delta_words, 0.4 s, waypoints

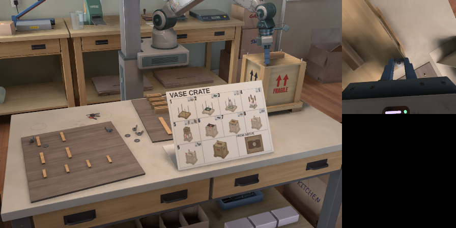R 455 492 1603, 14 99 -4, -18 -1 -98, 23. Base. Camera 776, 1 44 90, 100 -1 0

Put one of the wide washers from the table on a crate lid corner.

R down 5 close 5
